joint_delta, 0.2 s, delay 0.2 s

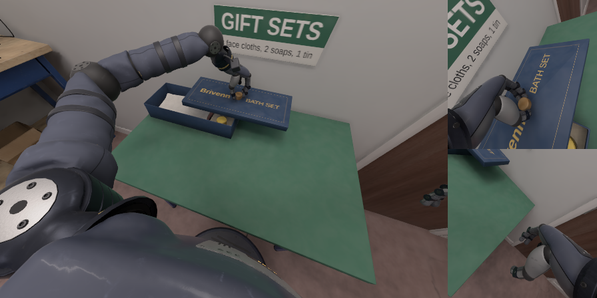R joints 122 105 -103 135 -92 76 -163, 362 -371 154, -6 -1 -100, 96 26 -6, 60, tips 15 9 124, 24 84 126, 6 84 125, -10 41 66, -21 39 60. L joints 88 48 -81 91 83 -61 9, 621 188 137, 0 0 -100, -81 58 0, 22, tips 16 -26 124, 24 -64 126, 7 -63 125, -10 -43 56, -22 -42 51. Torso joints 594. Base. Camera 117 30 495, 53 24 -81, 41 -91 0

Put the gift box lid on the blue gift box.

R501500502500501502500501t500500500i500501499m500501499r500500500l501500499 L487613521516566494390485t501486497i499509497m500506498r500500500l501501501 T499 B500500500
